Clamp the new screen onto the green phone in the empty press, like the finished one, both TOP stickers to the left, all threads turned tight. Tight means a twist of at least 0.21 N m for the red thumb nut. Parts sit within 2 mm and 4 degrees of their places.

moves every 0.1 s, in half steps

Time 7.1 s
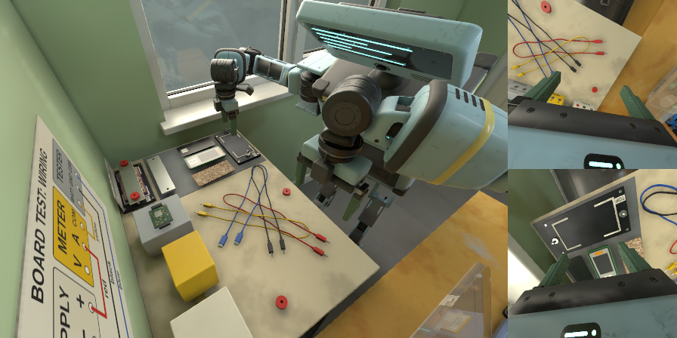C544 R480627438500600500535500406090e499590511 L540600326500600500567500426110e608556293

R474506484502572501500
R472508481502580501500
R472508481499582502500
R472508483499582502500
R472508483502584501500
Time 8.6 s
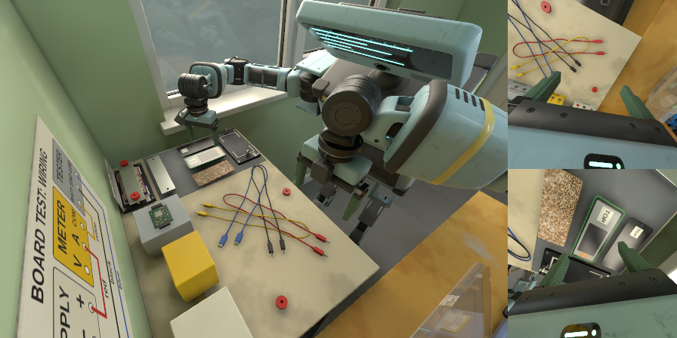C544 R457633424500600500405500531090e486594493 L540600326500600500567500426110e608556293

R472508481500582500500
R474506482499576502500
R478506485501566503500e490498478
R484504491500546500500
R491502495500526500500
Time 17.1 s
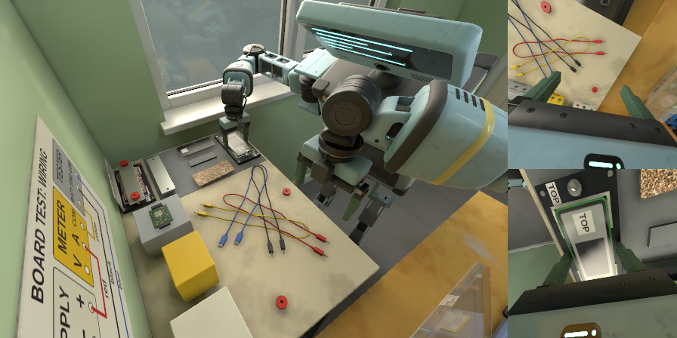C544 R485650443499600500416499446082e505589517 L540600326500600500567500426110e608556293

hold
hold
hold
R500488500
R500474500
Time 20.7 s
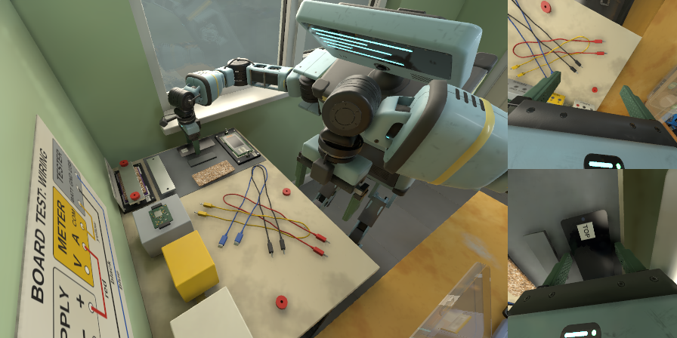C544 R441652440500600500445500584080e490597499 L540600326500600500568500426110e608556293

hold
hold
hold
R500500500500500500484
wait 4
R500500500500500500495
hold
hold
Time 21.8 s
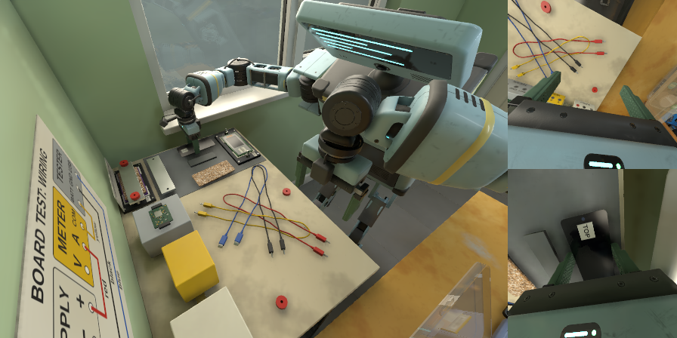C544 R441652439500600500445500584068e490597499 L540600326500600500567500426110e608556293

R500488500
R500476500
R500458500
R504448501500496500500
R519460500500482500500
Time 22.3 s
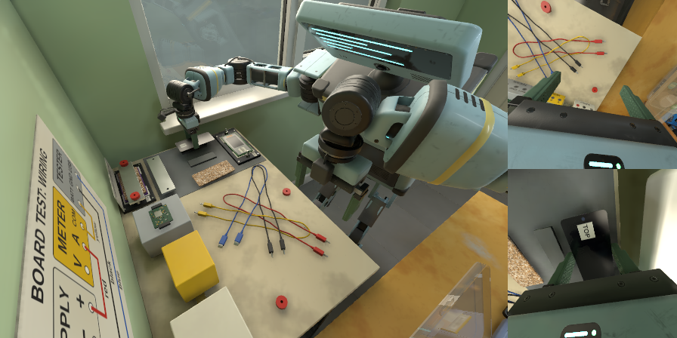C544 R441644440500600500444500583068e490596500 L540600326500600500567500426110e608556293

R537480501500464500500
R556494501498446499500
R569498500498434499500
R575500502501428498500
R575500502501428498500
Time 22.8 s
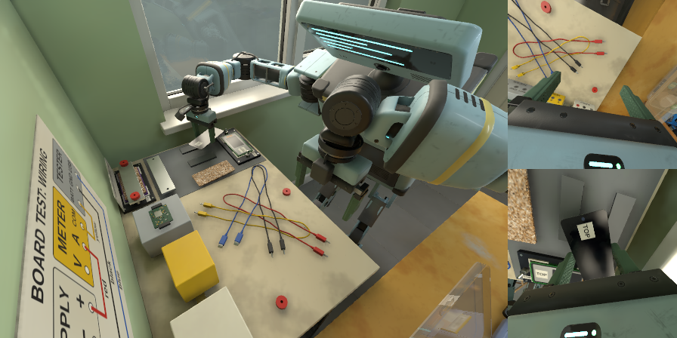C544 R456641440500600500410500544068e495593507 L540600326500600500567500426110e608556293

R575500502499428497500
R575498502499428497500
R575498500499428497500
R575500500498428499500
R571500501500432500500
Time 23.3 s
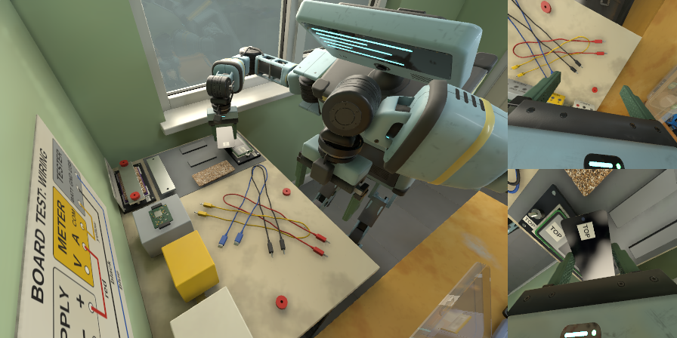C544 R477641440500600499403500477068e501590514 L540600326500600500567500426110e608556293

R560502502501440498500
R541510502501458498500
R523520501499478497500e505504506
R510526501e501508503
R502526501500498500500
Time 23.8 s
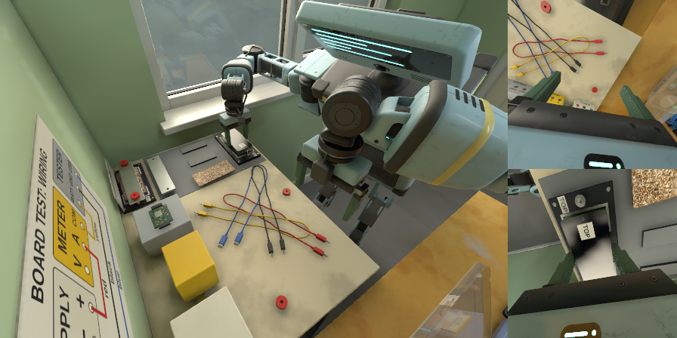C544 R487645441501600500416501447068e504589516 L540600326500600500567500426110e608556293

R500516500
hold
hold
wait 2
R498502499501500503500
R496506499503500505500
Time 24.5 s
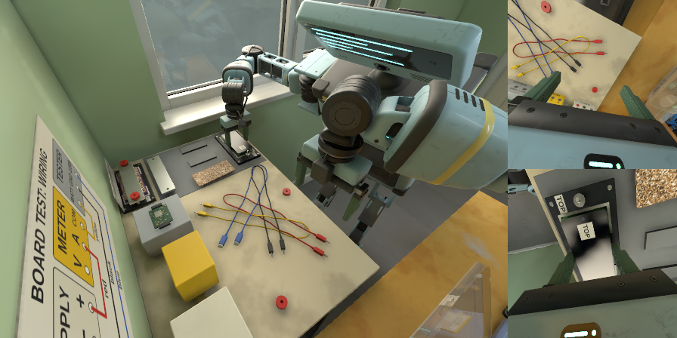C544 R487647441500600500416500446068e504590516 L540600326500600500567500426110e608556293

R498508499
R500506500
hold
hold
hold
R500500500500498500510
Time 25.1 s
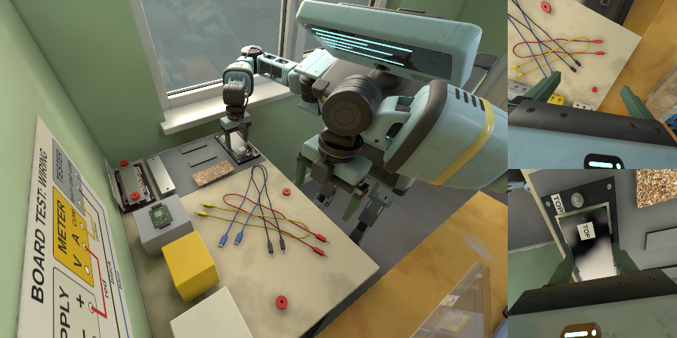C544 R486649441499600501416499446068e503590516 L540600326500600500567500426110e608556293

R500500500500498500508
hold
hold
R500498500
R500492500
R500490500
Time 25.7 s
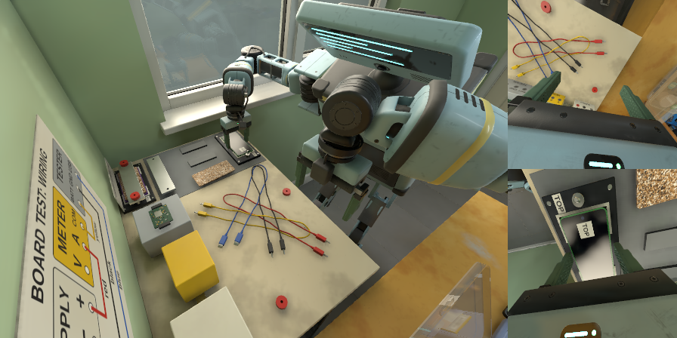C544 R486648441499600501416499446076e503590516 L540600326500600500567500426110e608556293

hold
hold
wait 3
R500500500500500500469
hold
hold
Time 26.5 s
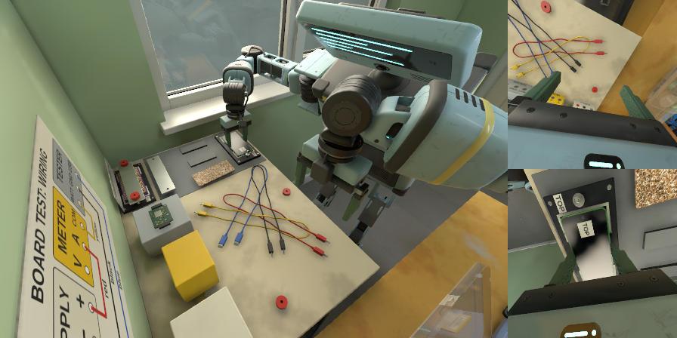C544 R486647441499600501416499446057e503590516 L540600326500600500567500426110e608556293

hold
hold
hold
R501502498
R501508498499500497500
R498510499
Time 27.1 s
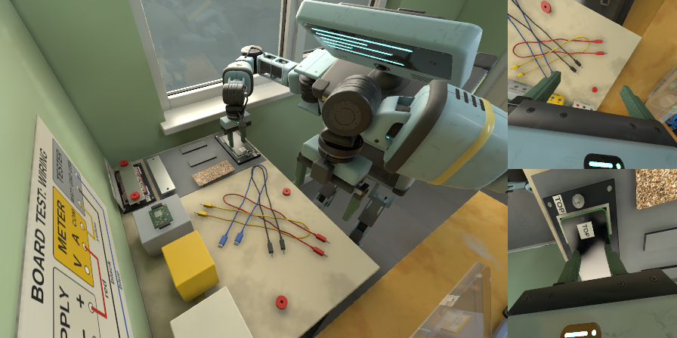C544 R486648440500600501416500446045e503590515 L540600326500600500567500426110e608556293

R496506501
R496502499500502500500
R501502498
R503502499500502500500
R506502500500500500500
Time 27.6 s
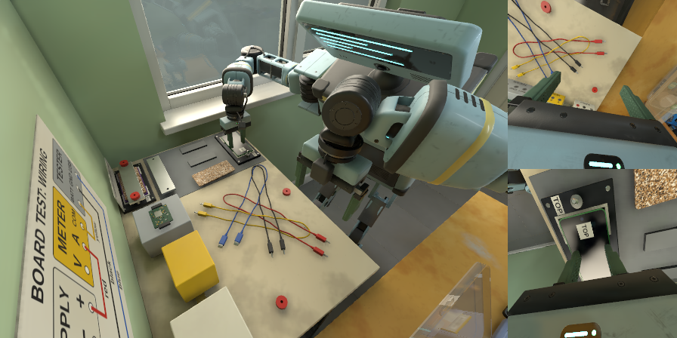C544 R486648440499600500415500447045e503590515 L540600326500600500567500426110e608556293

R505502504500498500500
R500502506501496498500
hold
R498502499500502500500
R499498497
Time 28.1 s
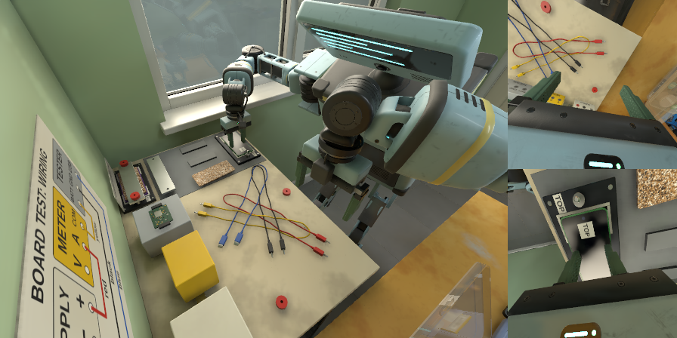C544 R486648441500600500416500446044e504589516 L540600326500600500567500426110e608556293

R499494497
R498490499
hold
hold
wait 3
R500506500
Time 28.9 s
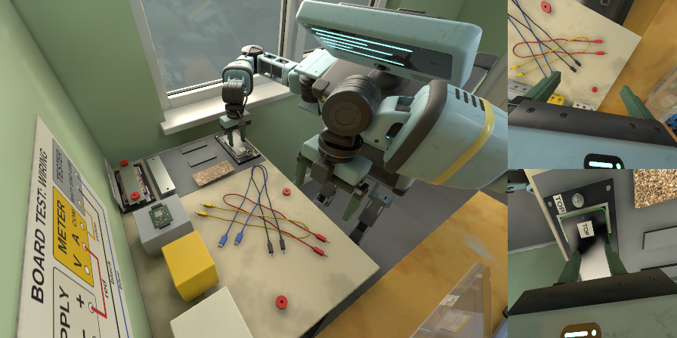C544 R486647440500600500416500446045e504589516 L540600326500600500567500426110e608556293

R500512500501500498500
R499510497501498498500
R497504495
R499504496
R503504499
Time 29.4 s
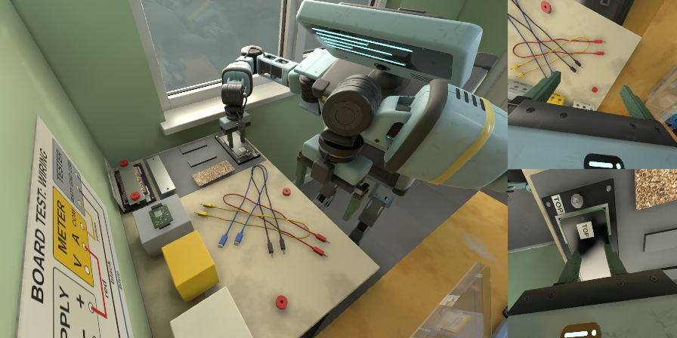C544 R486648440500600500416500445044e503590515 L540600326500600500567500426110e608556293

R504504501
R503502503
R501502504500498500500
R497504503500496500500
R497502501501498498500
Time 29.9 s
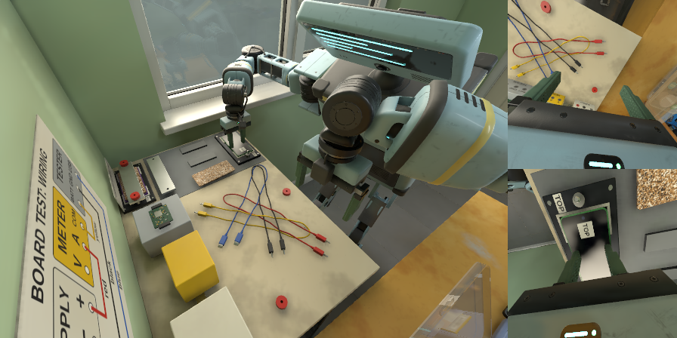C544 R486648440500600500417500444044e504589516 L540600326500600500567500426110e608556293

R499502497501502498500
R501498498
R501492498
R500492500
hold
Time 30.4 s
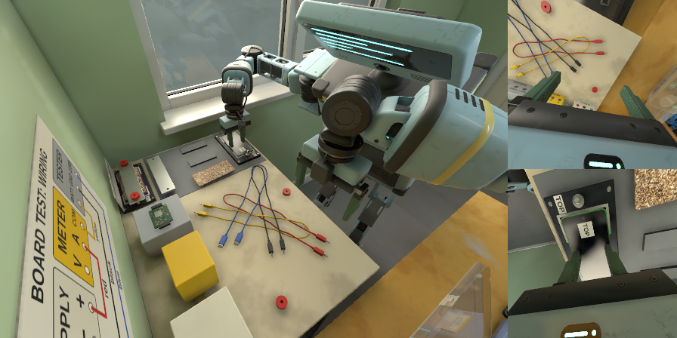C544 R486647440500600500417500445045e503590516 L540600326500600500567500426110e608556293

hold
hold
hold
R500484500500500500540
R499466497
R495450494500504500500
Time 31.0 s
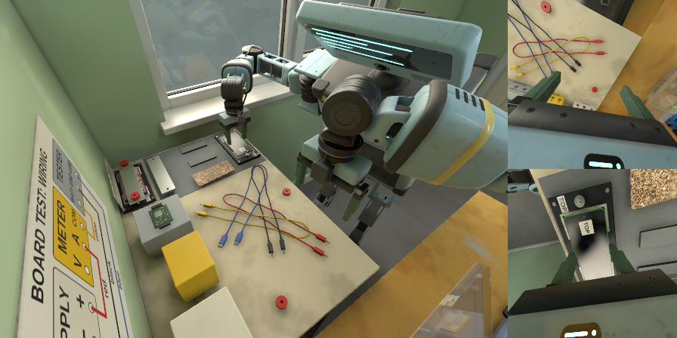C544 R486642440500600500416500445067e503589516 L540600326500600500567500426110e608556293

R491444487500512500500
R481462467502532501500
R468486446502552501500
R457500428500568500500
R451502420500578500500e441520421
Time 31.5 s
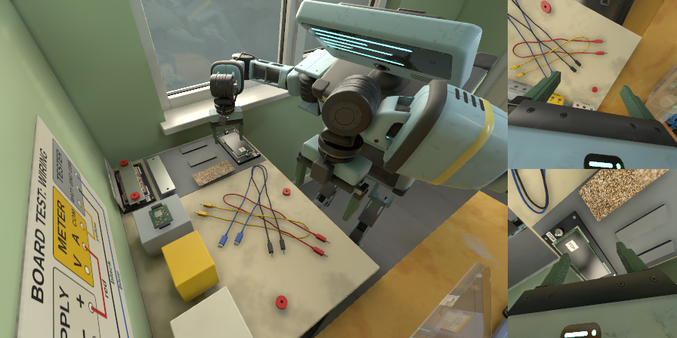C544 R478636427501600500401501486085e493593504 L540600326500600500567500426110e608556293

R451500416501580503500e444516411
R451500416501580503500e453514416
R453502416499582502500
R452502418501582503500
R455502423501576503500
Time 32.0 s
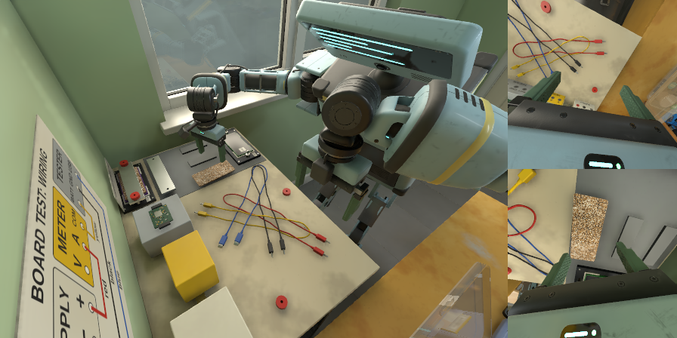C544 R465636404500600501419500558085e480597481 L540600326500600500567500426110e608556293

R460500433500566500500
R472500456499544502500
R486500477499522502500
R496500492499508502500
R499500497
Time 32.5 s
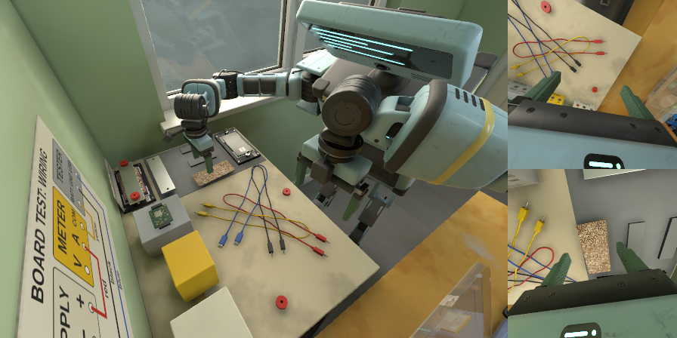C544 R460636396500600501439499579085e477598469 L540600326500600500567500426110e608556293

R500500500500500500500
hold
hold
R503508503500502500495
R508520509
R514540515498504499500
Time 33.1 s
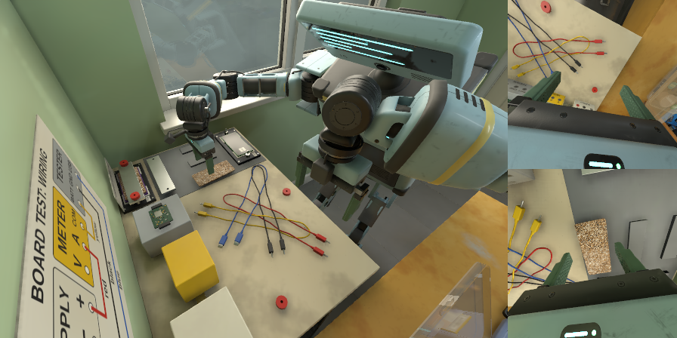C544 R461638396500600501440499580080e478599470 L540600326500600500567500426110e608556293

R519554519498506499500
R517558518500506500500
R512550510
R505534504
R499520502
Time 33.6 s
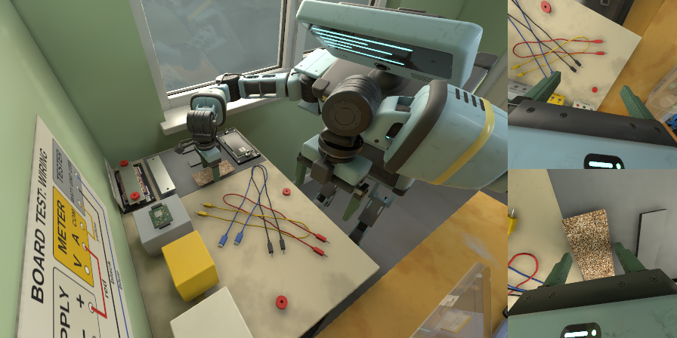C544 R464651400500600500442500582080e479603475 L540600326500600500568500426110e608556293

hold
R500502500
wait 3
R500500500500500500484
hold
hold
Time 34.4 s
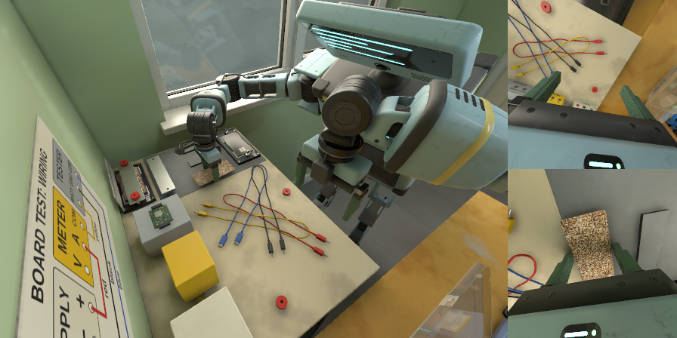C544 R464652400500600500442500582073e480604475 L540600326500600500567500426110e608556293

hold
hold
R500500500500500500495
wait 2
R500490500e499488504
R500478500
R500458500
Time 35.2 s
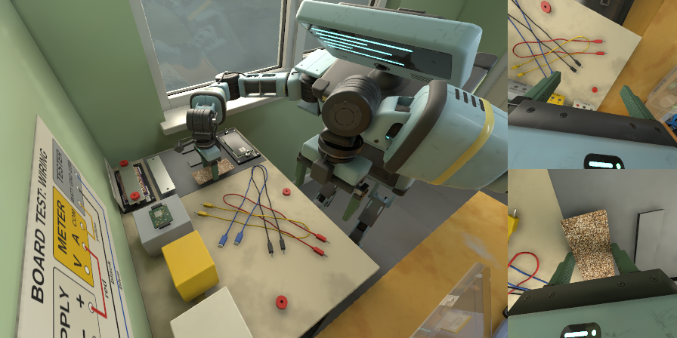C544 R464648400500600500442500582066e479602476 L540600326500600500567500426110e608556293

R501448503500498500500
R509458513500484500500
R516478528500470500500
R526492546498452499500
R532498558499438497500
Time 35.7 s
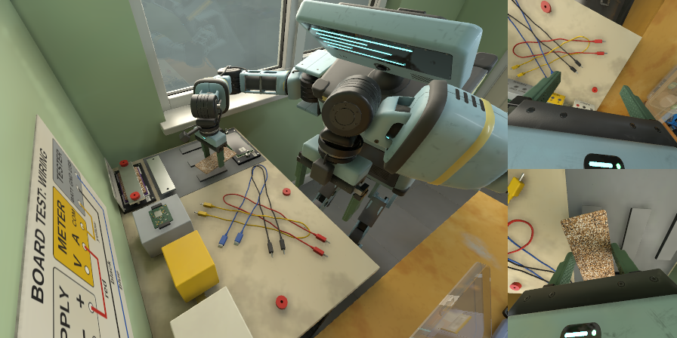C544 R469641407500600499422500562066e481599481 L540600326500600500567500426110e608556293

R534500565501432498500
R536500568500430500500
R538500566500430500500
R538500566501428498500
R536498566501428498500
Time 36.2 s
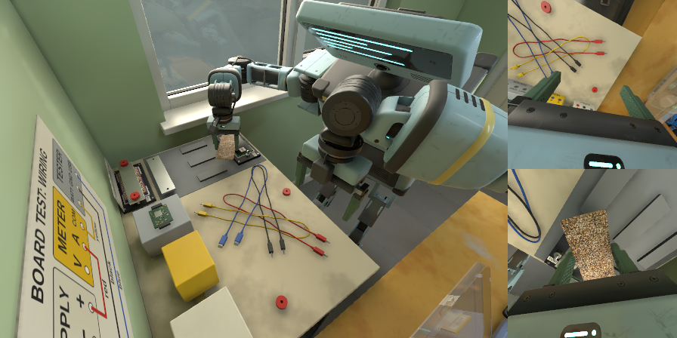C544 R478641426500600500400500500066e490595500 L540600326500600500567500426110e608556293

R536498566499430497500
R535500563499432497500
R530502558500438500500
R523508541500454500500
R516516524500472500500
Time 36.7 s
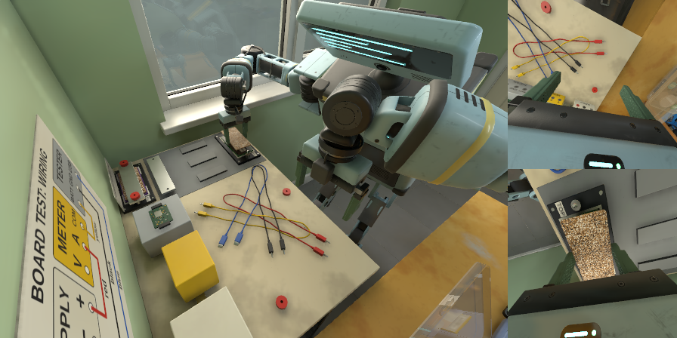C544 R486642440500600500414500449066e503589515 L540600326500600500567500426110e608556293

R507522513501488498500
R501524504
R498516499500500500500
hold
hold
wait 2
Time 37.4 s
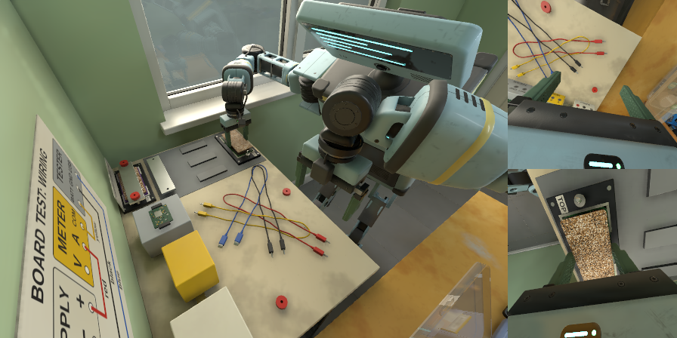C544 R487646441501600500415501447066e504589516 L540600326500600500567500426110e608556293

R500508500501500503500
R498514499503500505500
R498512499
R500508500
hold
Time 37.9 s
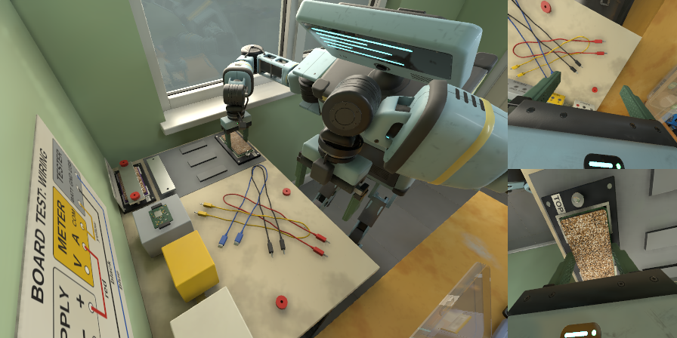C544 R486648441498600501415499447066e503589516 L540600326500600500567500426110e608556293

hold
R500502500502500501511
hold
hold
hold
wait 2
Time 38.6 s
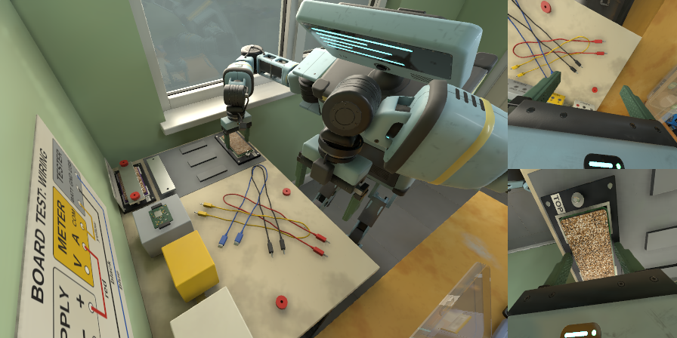C544 R487649441498600502415499447077e503589515 L540600326500600500567500426110e608556293

R500486500
R500470500
R498448499
R495434496
R478450483
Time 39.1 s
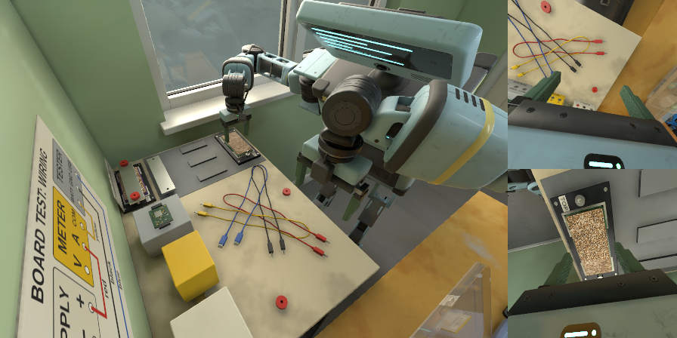C544 R486638440498600502415499447077e503589515 L540600326500600500567500426110e608556293

R460474467
R439492448498498499500
R421500436e440522429
R413502429
R412500427500500500500
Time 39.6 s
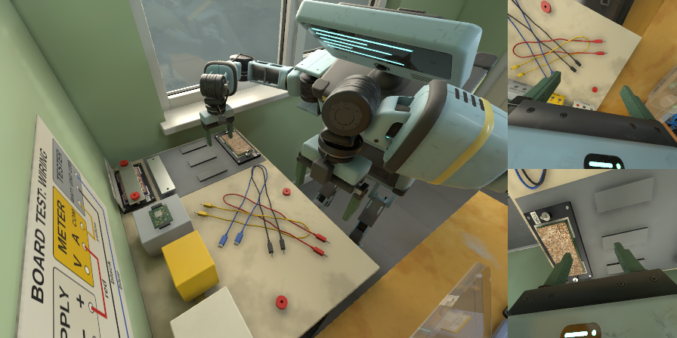C544 R471635428499600501416499446077e489594499 L540600326500600500567500426110e608556293

R411502429
R411502429
R412502427e465506410
R412502427497500501500
R409502428
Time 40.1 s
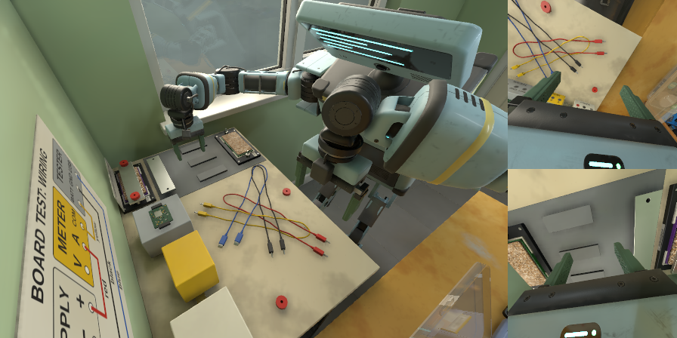C544 R446635406500600500416501446077e478597474 L540600326500600500567500426110e608556293

R411502429
R416500432
R426502442
R449502461
R472500481
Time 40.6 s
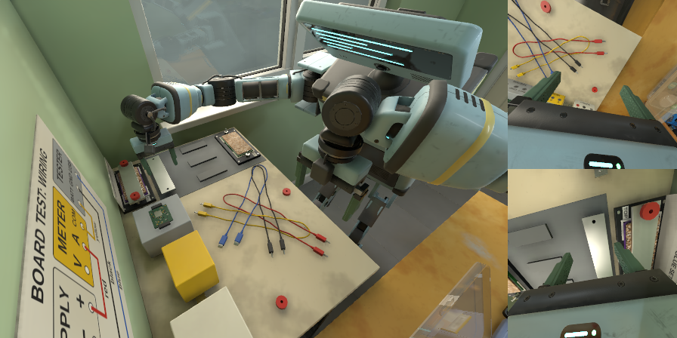C544 R427635391501600500416501446077e476595447 L540600326500600500567500426110e608556293

R487500494
R494500498
hold
hold
hold
hold
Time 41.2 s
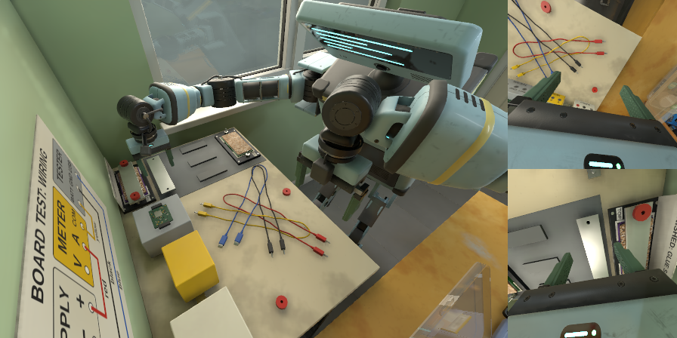C544 R424635389500600500416500446077e476594445 L540600326500600500567500426110e608556293

R499510502500500500483
R496522505
R490540512
R489556515
R492558512
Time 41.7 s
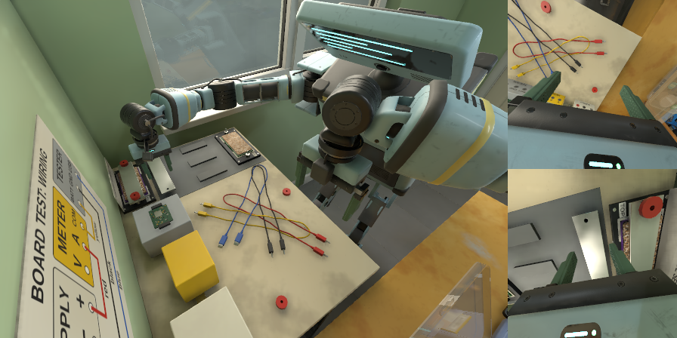C544 R423641391500600500416500446060e476598447 L540600326500600500567500426110e608556293

R495548509
R497530503
R499516502
R500506500
hold
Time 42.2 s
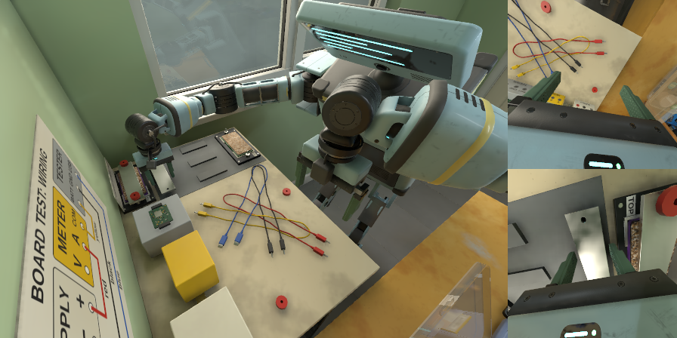C544 R422651392500600500416500446060e476601448 L540600326500600500567500426110e608556293

hold
hold
hold
R500500500500500500479
hold
hold
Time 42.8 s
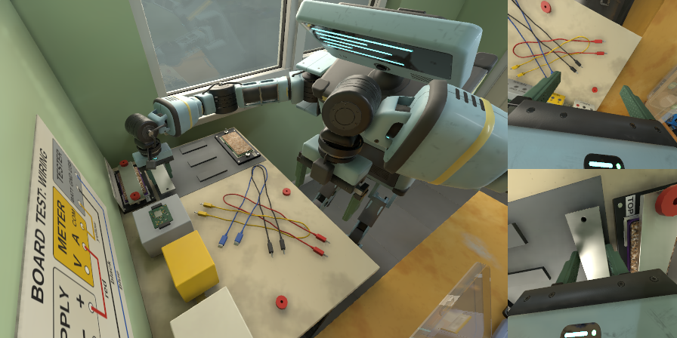C544 R422651392500600500416500446048e476601447 L540600326500600500567500426110e608556293

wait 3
R500490500
R500478500
R502458501
R506446502
R519456512
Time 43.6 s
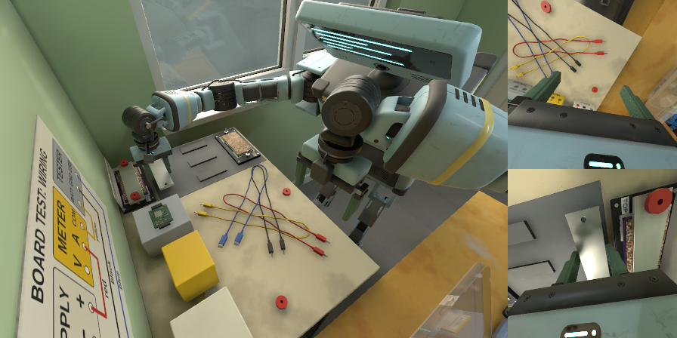C544 R423643393500600500416500446048e476598448 L539600326500600500567500426110e608556293

R539478524
R561494540
R577498549
R588498554
R591498557
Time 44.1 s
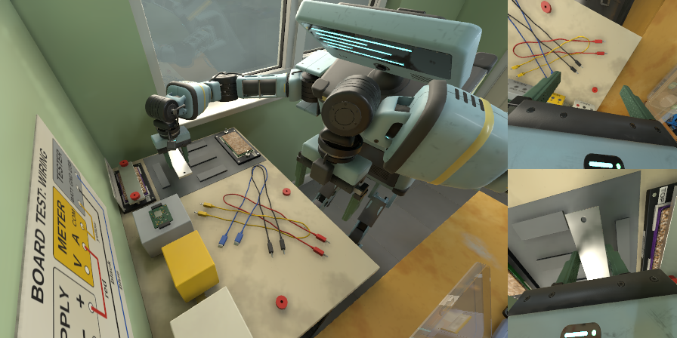C544 R439640403499600500416499446048e478600470 L539600326500600500567500426110e608556293

R591498557
R590498555
R590500555
R589500557
R589498557
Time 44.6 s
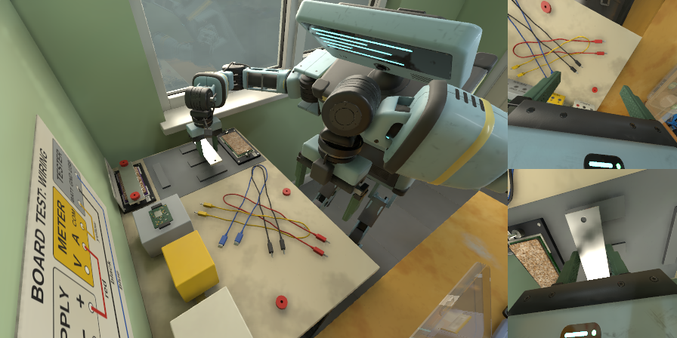C544 R463640419499600500416499446048e485598492 L540600326500600500567500426110e608556293

R590498555
R590498555501500498500
R588498554
R575498548
R558500537
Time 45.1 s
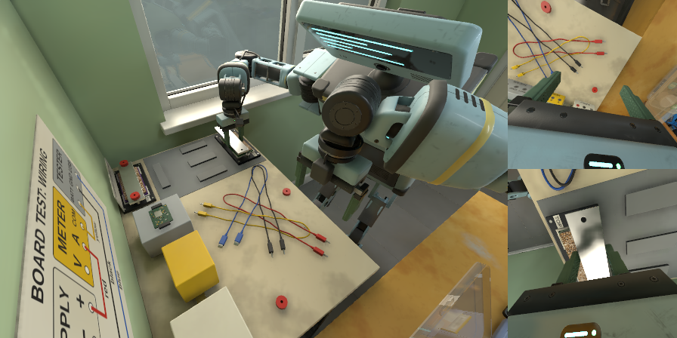C544 R486640433499600500416499446048e497592510 L540600326500600500567500426110e608556293

R533502521
R514506509
R504504501
hold
hold
hold
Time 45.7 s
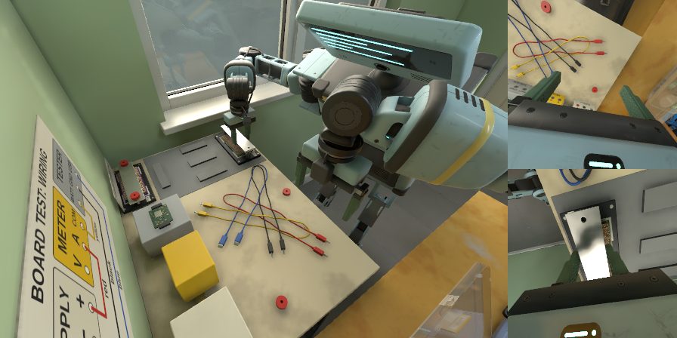C544 R491641436500600500416500446048e500590513 L540600326500600500567500426110e608556293

hold
R496502499500498500500
R493506496
R495508496
R498510499
R500512500
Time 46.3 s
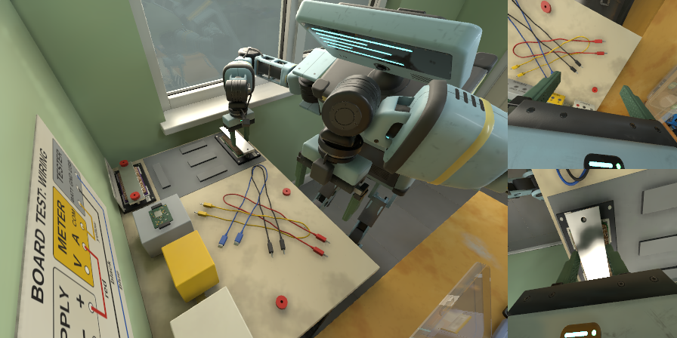C544 R490643435500600500416500445048e500590512 L539600326500600500567500426110e608556293

R500514500
R500514500
R500512500
R500506500
hold
